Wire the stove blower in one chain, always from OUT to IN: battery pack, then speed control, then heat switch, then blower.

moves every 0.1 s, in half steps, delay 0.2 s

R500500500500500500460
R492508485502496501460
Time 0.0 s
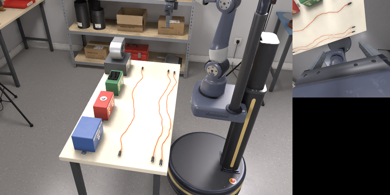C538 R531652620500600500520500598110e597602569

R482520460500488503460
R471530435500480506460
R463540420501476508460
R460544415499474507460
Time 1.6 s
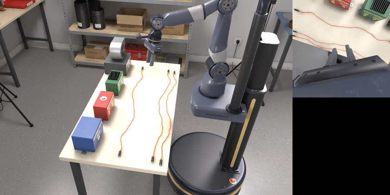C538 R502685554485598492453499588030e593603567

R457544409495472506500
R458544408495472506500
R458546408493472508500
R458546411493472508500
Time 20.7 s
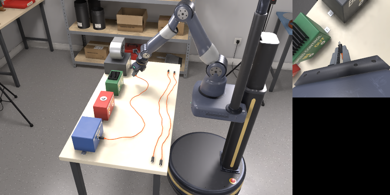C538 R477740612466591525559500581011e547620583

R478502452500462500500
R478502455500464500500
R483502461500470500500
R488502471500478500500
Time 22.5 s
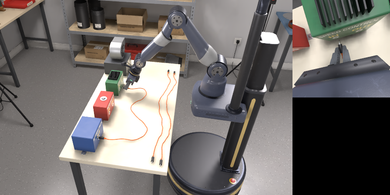C538 R465749587460591507516499599011e538626577

R485498502
R486498504
R487498502
R485498502
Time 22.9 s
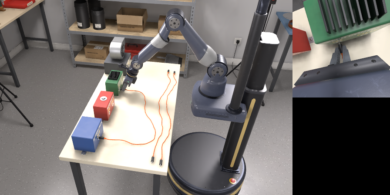C538 R461750586460591507516499599011e535629576

R482498503
R479498503
R478498504
R483498504
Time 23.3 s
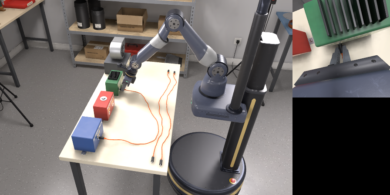C538 R460750586461592507516499599011e534630577

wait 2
R490498502
R494498500
R500498500
R506498500
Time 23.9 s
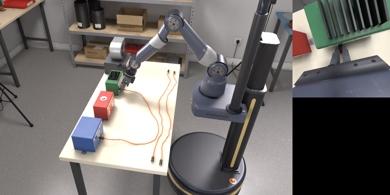C538 R459750587461592507516499599011e534630577

hold
R506498500
hold
hold
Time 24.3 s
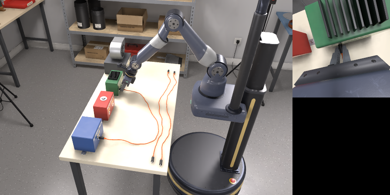C538 R459750587459591507516499599011e534630577

R506498500500500500519
hold
hold
hold
R508486499
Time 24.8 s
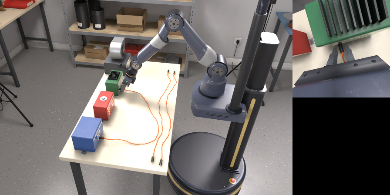C538 R460750586459591507516499599030e534630577

R521460500500502500500
R534444506500510500500
R547442519500522500500
R559454533498532499500
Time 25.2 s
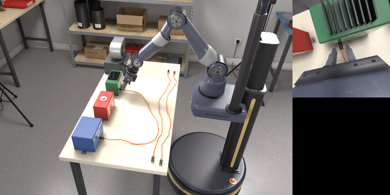C538 R461746586459591507516499599030e538627576

R563472544500536500500
R564486551500536500500
R565494554500534500500
R565496557500536500500
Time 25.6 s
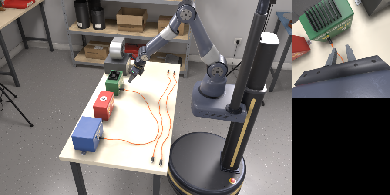C538 R475736595462591517540500591030e549618576

R565498557500536500500
R565498554500536500500
R565498554500536500500
R565498554500536500500
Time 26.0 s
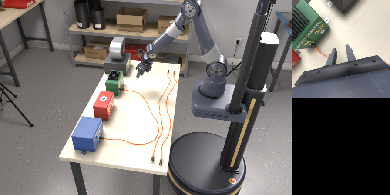C538 R489736607468591526563500577030e555614579

R566498555500536500500
R566498555500536500500
R565498554501536498500
R566498555501538498500
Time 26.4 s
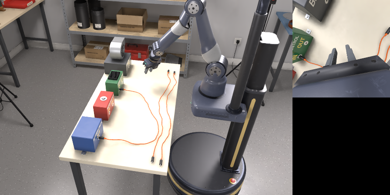C538 R503735619476591534582500558030e560612582

R566498555500536500500
R566498552500536500500
R566498552501536498500
R564502551501536498500
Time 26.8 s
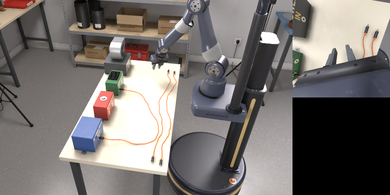C538 R517735631486591539595500533030e565611586

R564508551500534500500
R563516550500534500500
R558524546501534498500
R545532534501530498500
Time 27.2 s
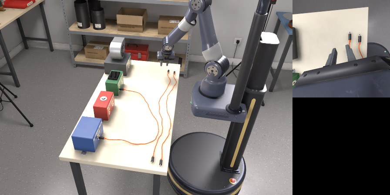C538 R531736643497591541600500506030e568611591

R530538521500526500500
R513528509500516500500
R504512501501506498500
hold
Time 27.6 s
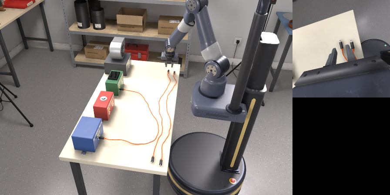C538 R539744649506591541599500485030e565615599

hold
hold
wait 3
R499520507502500501500
R498540511
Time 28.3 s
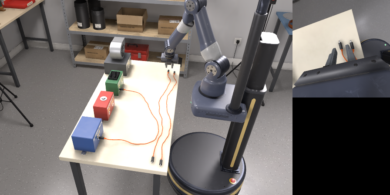C538 R539744649508591541599499483030e564616600

R498544511
R498538509
R500530506
R500520503
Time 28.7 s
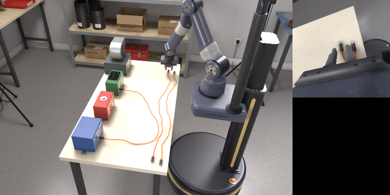C538 R539751651507590542599500483030e559620605

R502510501
hold
hold
R501500498499500502470
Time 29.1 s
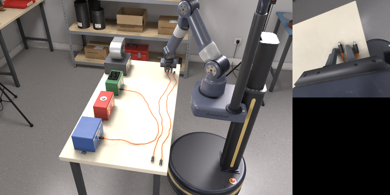C538 R539756652507590542599500483030e556624608

hold
hold
R499500502
hold
